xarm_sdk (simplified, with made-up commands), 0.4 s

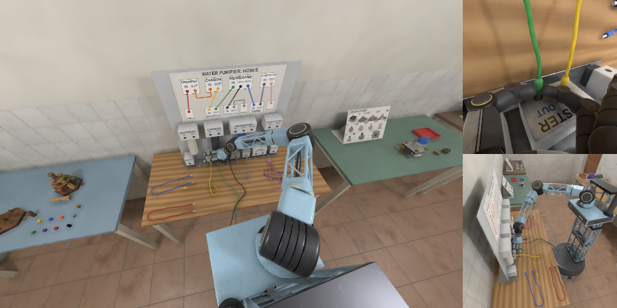R 801 79 859, 23 44 -87, 10 88 47, 6, tips 0 -18 158, 30 124 157, 0 11 161, -30 125 156. Base. Head -16 50. Camera 13 182 1893, 62 -18 -77, -28 -96 0
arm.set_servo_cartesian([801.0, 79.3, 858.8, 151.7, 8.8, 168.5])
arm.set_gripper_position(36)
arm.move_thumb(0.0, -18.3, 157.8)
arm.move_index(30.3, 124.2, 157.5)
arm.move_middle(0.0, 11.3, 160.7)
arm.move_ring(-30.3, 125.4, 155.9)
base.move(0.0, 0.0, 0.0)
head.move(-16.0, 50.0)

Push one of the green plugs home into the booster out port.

arm.set_servo_cartesian([806.3, 76.6, 862.0, 151.8, 9.7, 168.0])
arm.set_gripper_position(0)
arm.move_thumb(0.0, -10.0, 153.4)
arm.move_index(30.3, 126.2, 156.1)
arm.move_middle(0.0, -3.4, 152.4)
arm.move_ring(-30.3, 125.7, 155.6)
base.move(0.1, 0.0, 0.0)
